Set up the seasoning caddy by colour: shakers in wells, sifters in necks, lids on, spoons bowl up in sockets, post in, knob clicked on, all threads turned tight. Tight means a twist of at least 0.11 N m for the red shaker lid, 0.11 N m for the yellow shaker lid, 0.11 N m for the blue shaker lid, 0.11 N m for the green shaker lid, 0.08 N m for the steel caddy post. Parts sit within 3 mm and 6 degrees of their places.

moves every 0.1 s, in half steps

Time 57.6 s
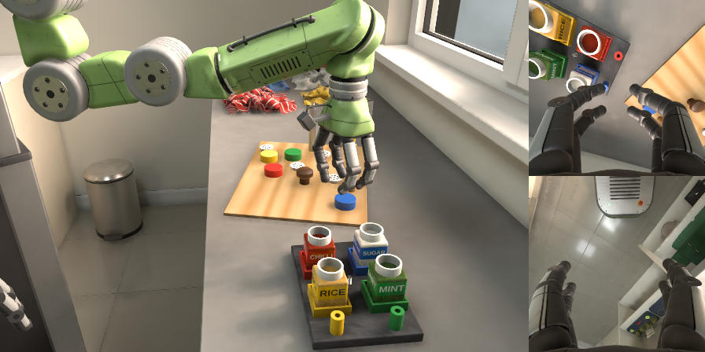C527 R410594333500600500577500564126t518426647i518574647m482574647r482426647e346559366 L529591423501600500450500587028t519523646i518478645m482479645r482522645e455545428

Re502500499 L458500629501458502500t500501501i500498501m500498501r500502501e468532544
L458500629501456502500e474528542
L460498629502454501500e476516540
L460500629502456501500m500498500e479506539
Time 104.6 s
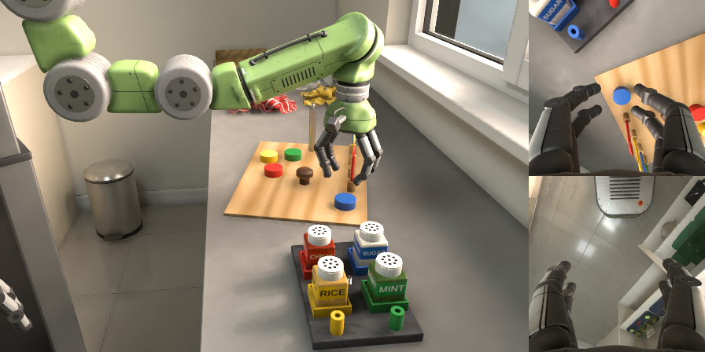C527 R410594333500600500577500564126t518426647i518574647m482574647r482426647e346559366 L537602448499600499417500556046t519531647i518469647m482469647r482531647e462554438

L516540566
L508536537
L499528513
L496514501
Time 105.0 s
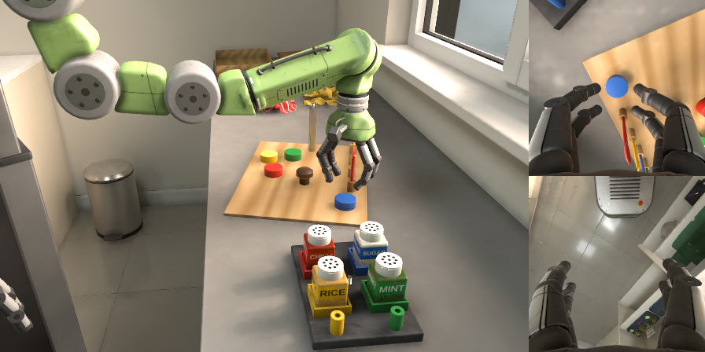C527 R411594333500600500577500564126t518426647i518574647m482574647r482426647e346559366 L539609455500600499417500556046t519531647i518469647m482469647r482531647e464558442

hold
hold
hold
L498520499
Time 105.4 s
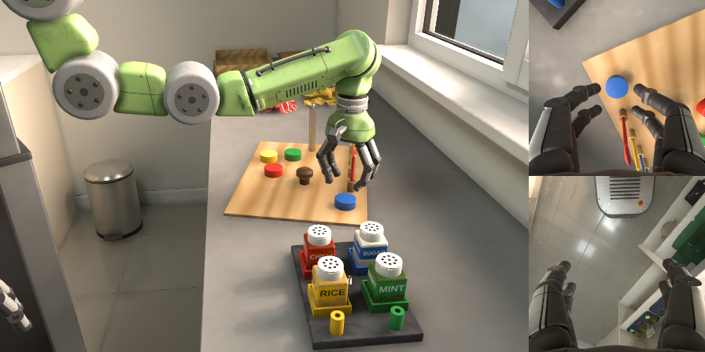C527 R410594333500600500577500564126t518426647i518574647m482574647r482426647e346559366 L539610455500600500417500556046t519531647i518469647m482469647r482531647e464558442

L498540499
L498548499
L498544501t500496500i500503500m500503500r500497500
L496532501t500494500i500505500m500505500r500495500
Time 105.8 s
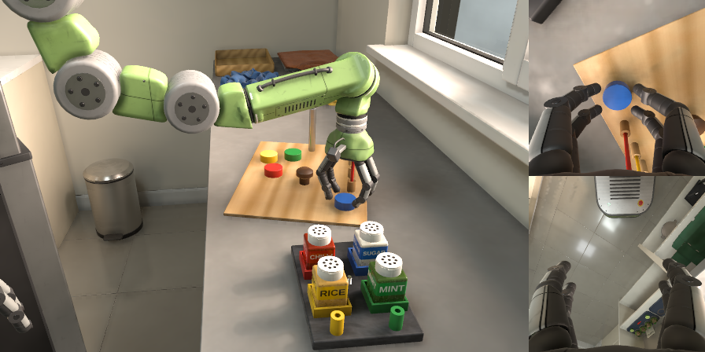C527 R411594333500600500577500564126t518426647i518574647m482574647r482426647e346559366 L539620455500600500417500556042t519529647i518470647m482470647r482530647e463562442

L496520501t500494500m500505500r500495500
L498508501t500494500i500505500m500505500r500495500
Lt500494500i500505500m500505500r500495500
L498498499t500494500i500505500m500505500r500495500
